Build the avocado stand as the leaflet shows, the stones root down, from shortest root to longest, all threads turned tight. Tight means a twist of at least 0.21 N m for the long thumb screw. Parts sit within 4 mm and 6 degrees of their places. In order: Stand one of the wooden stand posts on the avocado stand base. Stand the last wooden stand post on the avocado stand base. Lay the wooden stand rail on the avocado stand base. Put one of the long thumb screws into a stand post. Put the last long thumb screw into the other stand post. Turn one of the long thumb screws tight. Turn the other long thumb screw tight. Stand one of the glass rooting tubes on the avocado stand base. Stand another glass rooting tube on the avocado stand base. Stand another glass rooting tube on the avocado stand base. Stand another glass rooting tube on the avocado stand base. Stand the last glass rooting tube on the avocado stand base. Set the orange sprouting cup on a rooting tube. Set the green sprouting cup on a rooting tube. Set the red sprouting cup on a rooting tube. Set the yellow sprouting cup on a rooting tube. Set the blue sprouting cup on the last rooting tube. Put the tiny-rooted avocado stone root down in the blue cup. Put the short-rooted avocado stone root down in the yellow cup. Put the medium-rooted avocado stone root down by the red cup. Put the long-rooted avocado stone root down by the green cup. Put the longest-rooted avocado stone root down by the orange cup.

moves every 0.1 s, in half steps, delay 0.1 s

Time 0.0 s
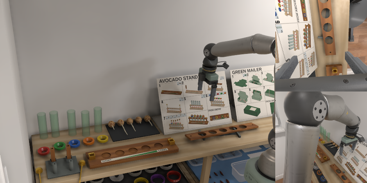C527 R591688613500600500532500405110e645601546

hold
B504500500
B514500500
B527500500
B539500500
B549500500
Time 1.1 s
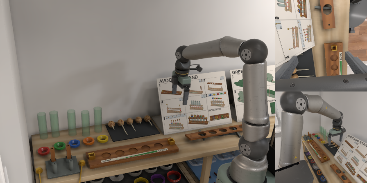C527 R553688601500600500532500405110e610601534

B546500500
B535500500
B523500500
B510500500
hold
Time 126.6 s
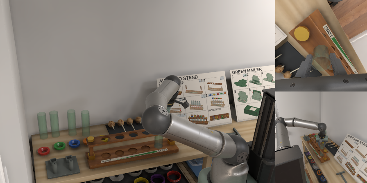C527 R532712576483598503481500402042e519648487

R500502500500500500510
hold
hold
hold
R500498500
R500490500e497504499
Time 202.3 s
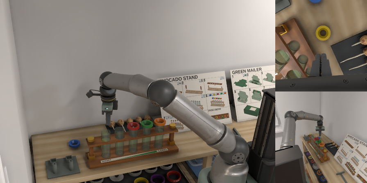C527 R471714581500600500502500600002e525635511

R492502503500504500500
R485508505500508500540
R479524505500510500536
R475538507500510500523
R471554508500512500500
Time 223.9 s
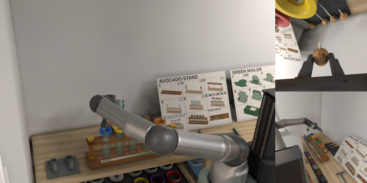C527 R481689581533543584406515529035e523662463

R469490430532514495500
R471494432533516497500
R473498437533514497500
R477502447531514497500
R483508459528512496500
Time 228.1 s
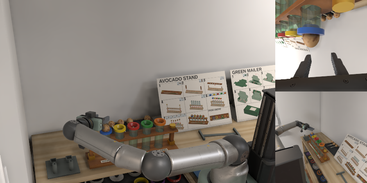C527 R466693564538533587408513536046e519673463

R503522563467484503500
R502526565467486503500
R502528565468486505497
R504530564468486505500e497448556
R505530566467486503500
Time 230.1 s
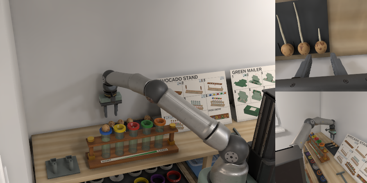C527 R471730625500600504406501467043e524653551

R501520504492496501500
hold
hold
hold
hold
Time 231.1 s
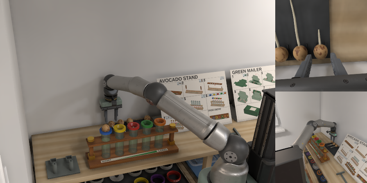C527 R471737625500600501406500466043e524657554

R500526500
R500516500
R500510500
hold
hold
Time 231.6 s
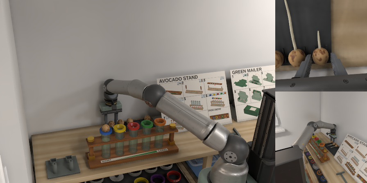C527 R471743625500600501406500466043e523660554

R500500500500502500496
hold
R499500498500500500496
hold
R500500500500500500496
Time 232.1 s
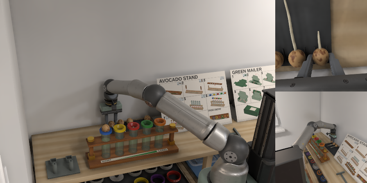C527 R471743625500600501406500467036e523659554

hold
R500498500500500500496
R500490500503500501500
R499480498507500502500
R501466491517500505500e496456453
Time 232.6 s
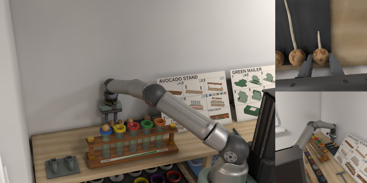C527 R471741625499600503406500467035e523657552

R503456484526500508500e497434427
R505448473531500510500e506422409
R507444466534500511500e513422400
R510440456536500513500
R512440449536500511500
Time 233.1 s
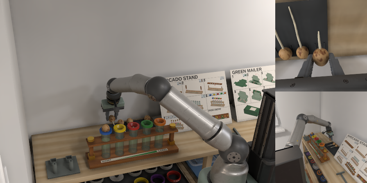C527 R472726617489594532406500467035e525637527

R513440447534502511500
R512440445534502511500
R511438443536500511500
R510438439536500513500
R512440438536502513500
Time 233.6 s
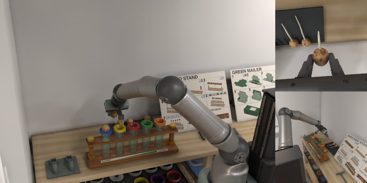C527 R476709601479576561406500467035e534626496

R514442438536502511500
R513442436536500511500
R513442436536500511500
R513444436536502511500
R511448435536502513500
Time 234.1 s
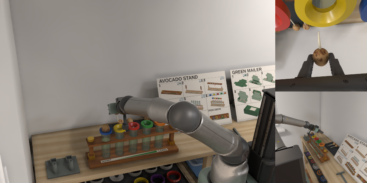C527 R480694585473552581405501467035e540633468

R511452435536500513500
R512458438536500513500
R511466443536502513500
R511478447536502511500
R509496461531500510500
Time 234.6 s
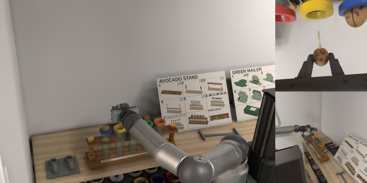C527 R483682566469515594405500468035e548671433

R508510474527500510500
R502518487517502507500
R501518496508502504500
hold
R500504500
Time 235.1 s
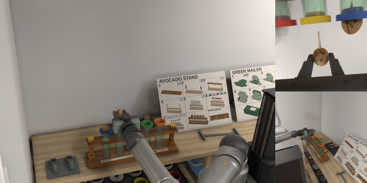C527 R484685562469500595405499469035e549693429

R500502500
hold
hold
R500504500
R500512500
R500518500
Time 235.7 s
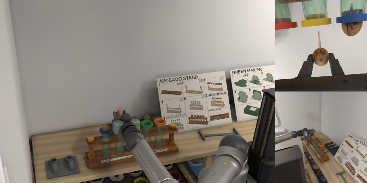C527 R484687562469500595405499469035e549695429

R501522502501500497500
R503528501
R502530499
R500534500
R500538500
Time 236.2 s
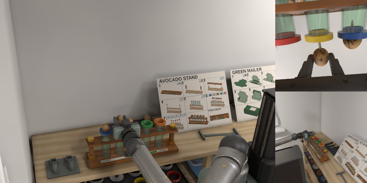C527 R485694562469500595405501469035e549700429

R500534500
R500528500
R500518500
R500510500
hold
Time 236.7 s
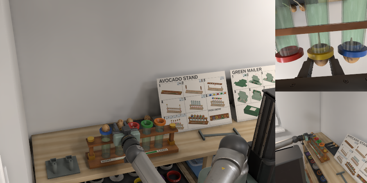C527 R485701563469500595405501469035e550707429

R500502500
hold
hold
R500500500500500500511
hold
hold
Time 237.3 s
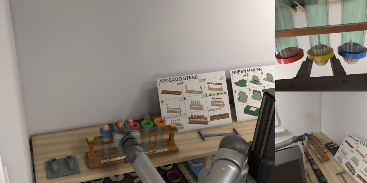C527 R485702563469500595405501469046e550707429

hold
R500498500
R502492495
R504486488
R509472478496500499500
R512462474490500495500
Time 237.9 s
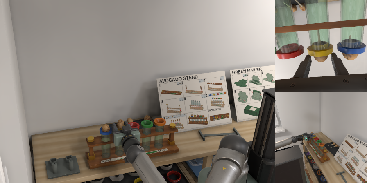C527 R486698560469501595405500469046e552703428

R516460490482502492500
R519468517474504488500
R522484543469504485500
R523500560469504484500
R526512573468504482500
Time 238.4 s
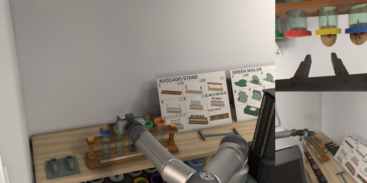C527 R491692566473528592404505471046e551664434

R528520577466504482500
R528526584467506484500
R528530585467506484497
R526536586467504484500
R528538585467504484500
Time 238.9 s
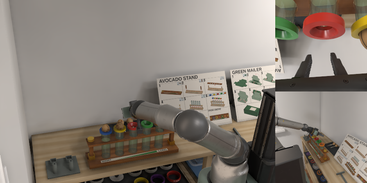C527 R499700589484559579404511473043e543630467

R528538585467504484500
R528538585467504484500
R528540585467504484500e485480637
R530542583467504484500e481498630
R530542583467504484500
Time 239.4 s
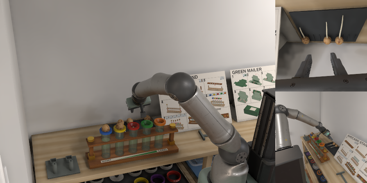C527 R506711613499582557406518472043e538621505

R529542581467504484500
R529544577467504484500
R528544573467506484500
R526544567467506484500
R525542557469504484500
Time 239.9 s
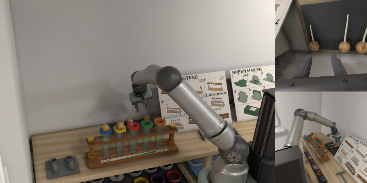C527 R514723634515595528407523470043e532633538

R522540543471504485500
R519538529474504488500
R514530516485502493500
R506520506493500498500
R503510501
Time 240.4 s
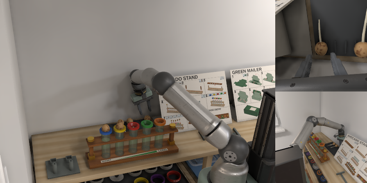C527 R518732641524597509409526467043e531645554

hold
hold
hold
R502508499
R502520499499502498500
R505530502
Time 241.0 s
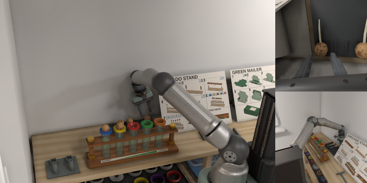C527 R519734641524597509409526467043e530647555

R508536504
R509532501
R507526502
R505516502
R503510501
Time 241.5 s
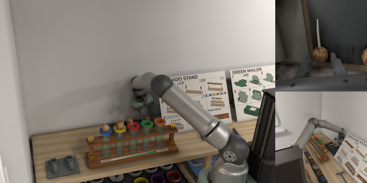C527 R520741641525597508409526468043e530649557

hold
hold
R500500500500500500496
hold
R500500500500500500496
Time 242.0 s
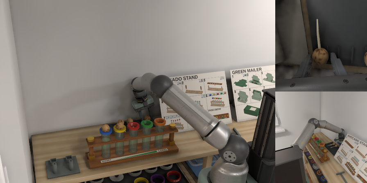C527 R521743642525597508409526468039e529650557

hold
R500500500500500500496
hold
R500498500502500499500
R500490500504500501500
R499478496508498504500
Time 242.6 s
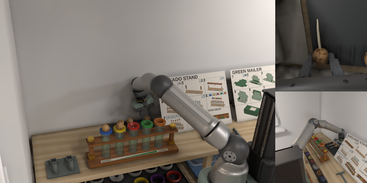C527 R521742642525596510409527468035e529649556

R496462489515498507500
R490450478524496513500
R486442467529496515500
R485438457531496516500e514430404
R483434447533496516500
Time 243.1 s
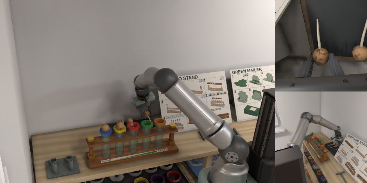C527 R518728635512594532407522471035e532632537

R483430440533496516500
R482430436533496516500
R481430435533496516500
R478428432533494516500
R479428429533494516500
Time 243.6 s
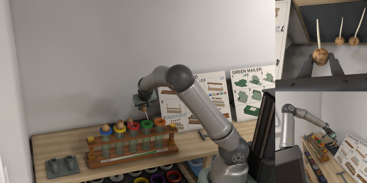C527 R513708617496579561405516473035e542618506

R478430427533496516500
R478432425533496516500
R477432423533496516500
R477434423535496515500
R477438423535496515500
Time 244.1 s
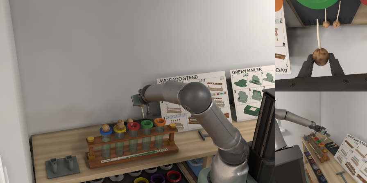C527 R507689596482555582404510473035e549623470

R477440423533496516500
R479446423534496518500
R480456426536496517500
R482468432535496515500
R485484440533496516500
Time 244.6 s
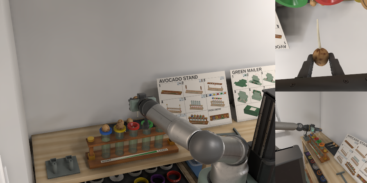C527 R502676577473525593404504471035e554644443

R488506453529496515500
R491522469526496512500
R495524487517498507500
R499520496508498504500
hold
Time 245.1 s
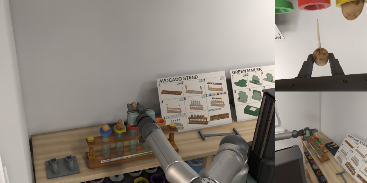C527 R500680568468500595405500468035e553678428

R500504500
R500502500
hold
hold
R500504500
R500510500
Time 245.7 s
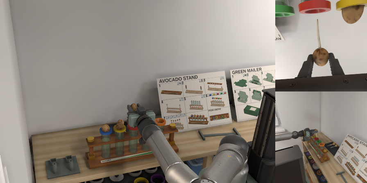C527 R500680568468500595405500468035e553678428

R500516500
R500522500
R503524501
R503524501
R500524500
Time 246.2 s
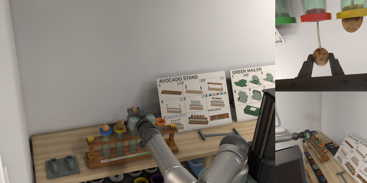C527 R500686568468500595405500468035e552682428

R500524500499500503500
R500530500
R500536500
R500540500
R500540500
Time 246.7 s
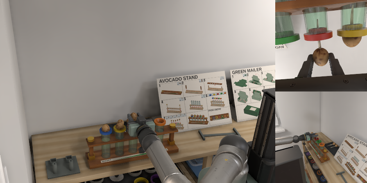C527 R500694568468500595405499468035e551690428

R500532500
R500524500
R500516500
R500508500
R500504500
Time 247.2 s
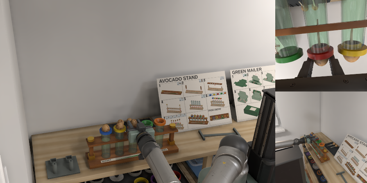C527 R500701568468500595405499468035e551695428

hold
hold
hold
R500500500500500500511
hold
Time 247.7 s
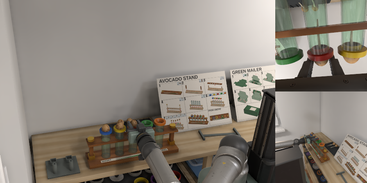C527 R500702568468500595405499468045e551695428

hold
hold
R501496496
R503490490
R507478483499500498500
R510468475495500498500
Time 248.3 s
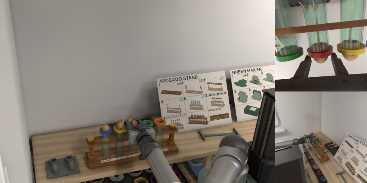C527 R500700566468500595405499468046e552695427

R510466481486500496500
R504472501476500492500
R501486525471500489500
R498498547468500488500
R496508561466500487500
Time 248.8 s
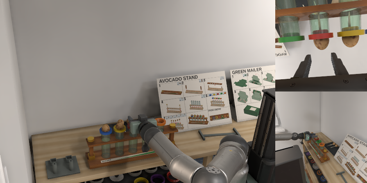C527 R502693569469524592405500468046e555657434

R494516568466500487500
R493522570466500489500
R492524573464500489500
R493526575464500487497
R493528575466498487497
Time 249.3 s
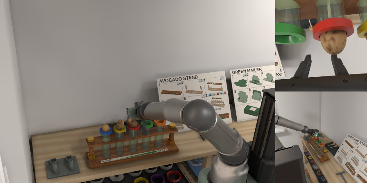C527 R500699589474557578405500468043e549623471

R492530573466498489500
R492530573466500489500
R492530573466500489500e491482629
R495532570466498489500e485498620
R496534567466498489500
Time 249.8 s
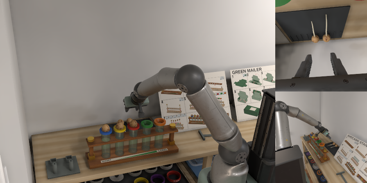C527 R498708609482581555406501467043e546615507

R494538568464500489500
R494542568464500489500
R496542565466500489500
R497544558466500489500
R498546549466500487500
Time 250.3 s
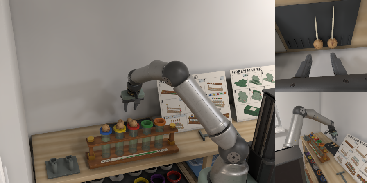C527 R496719626492596526406501467043e537627536

R500546540466500489500
R497546527469500492500
R500542517476500492500
R500532506487500494500
R500520500496500499500
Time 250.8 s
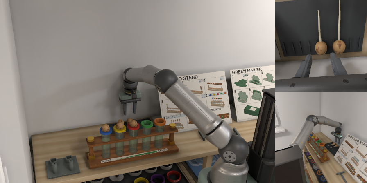C527 R496731633501600501406501466043e533644555

R500508500498500501500
hold
hold
hold
R499508498
